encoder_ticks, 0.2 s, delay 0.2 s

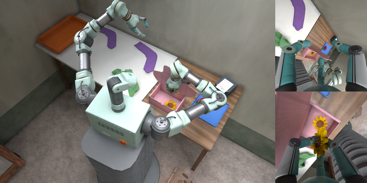R joints 82 39 -70 122 -137 134 43, 411 -164 184, 0 0 -100, -99 17 0, 3, tips 0 -19 144, 3 -3 147, -6 -1 146. L joints 108 37 -75 75 -104 98 -13, 620 148 425, 35 -50 -79, 78 -31 54, 66, tips 0 41 147, 35 -21 147, -35 -21 147. Torso joints 356. Base. Camera -411 -343 1345, 51 27 -81, 44 -90 -2
2986,2492,1250,3440,490,3573,2534,3,0,-19,144,3,-3,147,-6,-1,146,3279,2464,1196,2907,868,3160,1899,66,0,41,147,35,-21,147,-35,-21,147,356,0,0,2048

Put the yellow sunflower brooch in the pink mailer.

2986,2469,1248,3431,486,3571,2548,35,0,4,131,-33,-19,111,31,-18,112,3279,2464,1196,2907,868,3159,1899,66,0,41,147,35,-21,147,-35,-21,147,356,0,0,2048
